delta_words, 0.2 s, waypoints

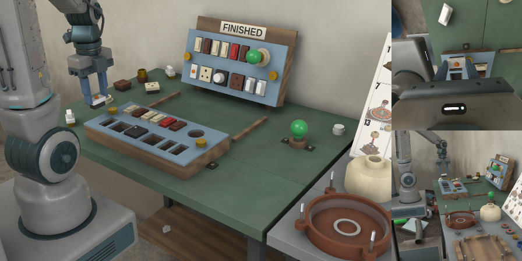R -283 458 1082, 0 100 0, 62 0 79, 43. Camera 565, -2 47 88, 100 4 0

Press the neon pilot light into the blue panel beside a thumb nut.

R right 24 down 12 near 25 tipaway 0 close 12
